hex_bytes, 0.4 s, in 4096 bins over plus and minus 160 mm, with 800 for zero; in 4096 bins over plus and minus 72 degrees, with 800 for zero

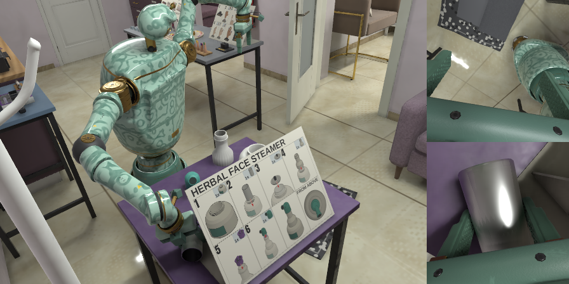R -138 758 630, 28 93 24, 96 -29 3, 59. L 103 505 1586, 0 100 0, -45 0 -89, 110. Base. Camera 792, -5 55 83, 100 10 0

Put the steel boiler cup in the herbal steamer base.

8DB7FA72A78E7AC70D8E1800800800800800800000800800800
